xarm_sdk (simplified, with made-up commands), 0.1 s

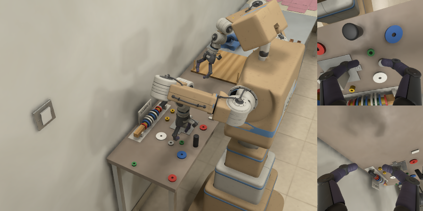R 400 -266 141, 24 35 -90, -82 57 0, 56, tips 0 -37 135, 0 36 136. L 310 152 53, 1 0 -100, 20 98 0, 48, tips 0 33 131, 0 -32 131. Base. Camera -216 1265 1275, 39 -66 -64, -87 -49 -2
right.set_servo_cartesian([400.3, -265.6, 141.4, -179.9, 25.2, -124.8])
right.set_gripper_position(377)
right.move_thumb(0.0, -36.9, 135.3)
right.move_index(0.0, 35.6, 136.1)
left.set_servo_cartesian([310.3, 151.7, 52.6, 179.9, 0.7, 168.7])
left.set_gripper_position(326)
left.move_thumb(0.0, 32.8, 130.6)
left.move_index(0.0, -32.2, 131.1)
base.move(0.0, 0.0, 0.0)

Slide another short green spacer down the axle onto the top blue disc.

right.set_servo_cartesian([399.9, -266.6, 141.3, -180.0, 25.3, -124.8])
right.set_gripper_position(376)
right.move_thumb(0.0, -36.6, 134.7)
right.move_index(0.0, 35.5, 135.3)
left.set_servo_cartesian([309.5, 153.0, 38.8, 180.0, 0.3, 170.0])
left.set_gripper_position(324)
left.move_thumb(0.0, 32.0, 130.8)
left.move_index(0.0, -32.3, 131.5)
base.move(0.0, -0.1, 0.0)
